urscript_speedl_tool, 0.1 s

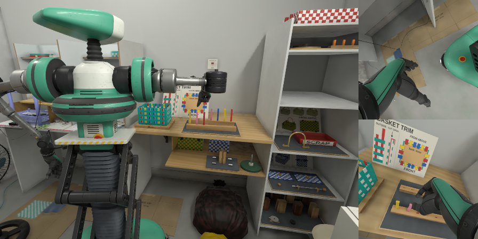R 138 294 1289, -31 94 11, 34 0 94, 7, tips 15 31 125, 15 63 126, 6 44 74, -10 41 65, -21 40 60. L -722 642 934, 0 87 -50, 2 -50 -87, 96, tips 15 12 123, 21 -106 124, 4 -106 125, -13 -107 122, -28 -104 102. Base. Camera 1281, 0 30 95, 100 0 0

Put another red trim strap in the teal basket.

speedl(in_tool([-0.151, 0.003, 0.014, 0.18, 0.06, -0.46]), a=5) # right
rq_move(236) # right
set_thumb([0.000, 0.000, 0.000]) # right
set_index([0.000, 0.000, 0.000]) # right
set_middle([0.000, 0.000, 0.000]) # right
set_ring([0.000, 0.000, 0.000]) # right
set_little([0.000, 0.000, 0.000]) # right
speedl(in_tool([0.000, 0.000, 0.000, 0.00, 0.00, 0.00]), a=5) # left
rq_move(0) # left
set_thumb([0.000, 0.000, 0.000]) # left
set_index([0.000, 0.000, 0.000]) # left
set_middle([0.000, 0.000, 0.000]) # left
set_ring([0.000, 0.000, 0.000]) # left
set_little([0.000, 0.000, 0.000]) # left
set_base([0.000, 0.000, 0.00])
